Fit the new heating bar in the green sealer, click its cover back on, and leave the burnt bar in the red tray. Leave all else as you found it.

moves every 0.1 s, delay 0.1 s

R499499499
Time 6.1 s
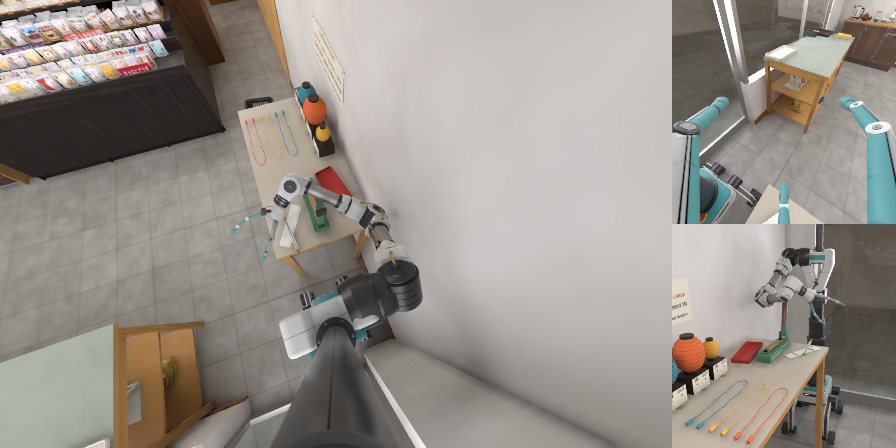C569 R420725313445554436447536577175t500404700i583548700m417548700e540718338

R499498501t500506500i495497500m505497500
R497495504t500512500i490494500m510494500
R495490512t500512500i490494500m510494500
R492484520500502499500t500511500i491495500m509495500
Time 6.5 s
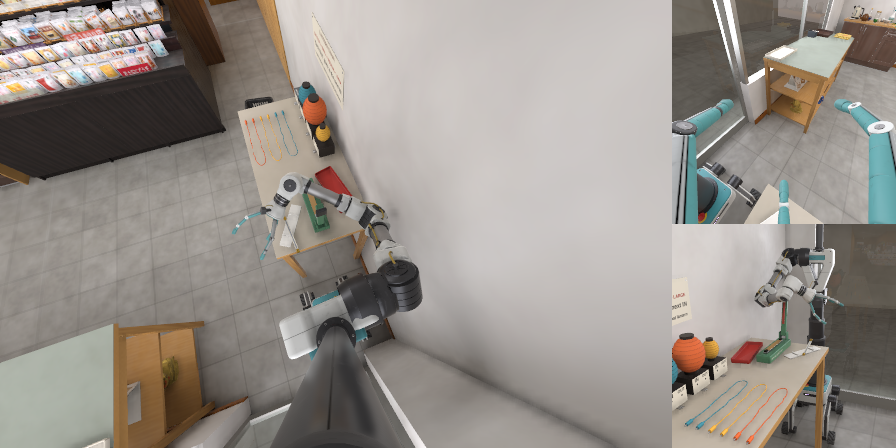C569 R419724314445554436447536577160t500414700i575543700m425543700e540718339

R490478529499506496500t500511500i490495500m510495500
R488471535498511493500t500511500i491495500m509495500
R487468538497515491500t500511500i491495500m509495500
R488468536496517489500t500511500i491494500m509494500
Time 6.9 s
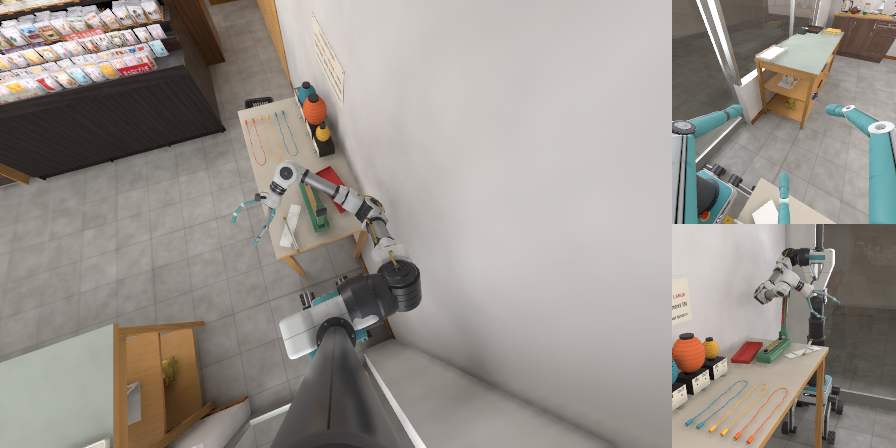C570 R416716325442556440456540580132t500428700i563537700m437537700e536712343

R489470533496518489500t500511500i491494500m509494500
R490471530496518489500t500511500i490494500m510494500
R490472527496519489500t500511500i490495500m510495500
R491473526496519488500t500511500i490495500m510495500
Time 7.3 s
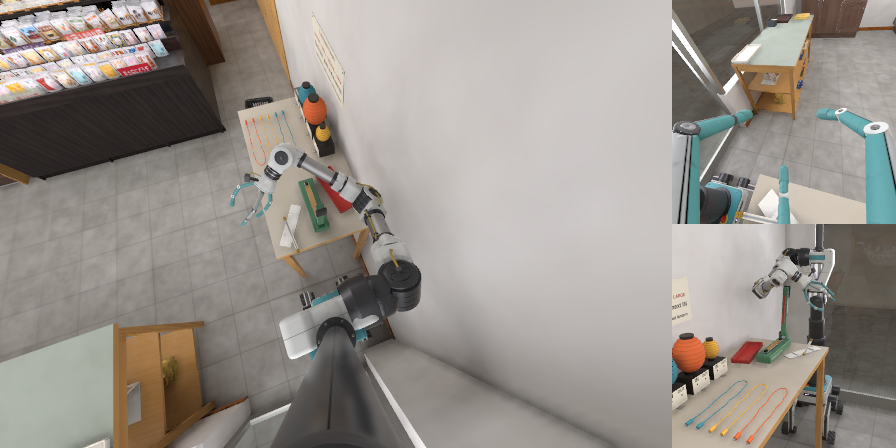C570 R411706339438561450481549585104t500443700i551529700m449529700e533701349

R491473524496519488500t500512500i490494500m510494500
R491473524496518489500t500512500i490494500m510494500
R491473523496518489500t500512500i490494500m510494500
R491473523496518489500t500505500i489494500m511494500
